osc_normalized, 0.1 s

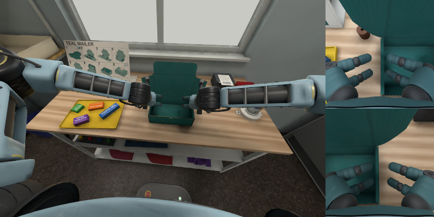R 524 -122 98, 62 -3 -79, -1 -100 3, 28, tips 19 -20 109, 19 23 108, -19 23 108, -19 -21 108. L 525 116 98, 62 2 -79, 0 -100 -3, 26, tips 19 20 109, 19 -22 109, -19 -22 109, -19 20 108. Base. Head 6 50. Camera 131 7 521, 63 6 -77, 10 -100 0

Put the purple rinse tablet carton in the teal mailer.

[-0.011, -0.004, 0.011, 0.000, 0.000, 0.000, 0.55, 0.000, 0.000, 0.000, 0.000, 0.000, 0.000, 0.000, 0.000, 0.000, 0.000, 0.000, 0.000, -0.010, 0.007, 0.010, 0.000, 0.000, 0.000, 0.55, 0.000, 0.007, 0.003, 0.000, 0.000, 0.000, 0.000, 0.000, 0.000, 0.000, 0.000, 0.000, 0.000, 0.000, 0.000, 0.000, 0.000]
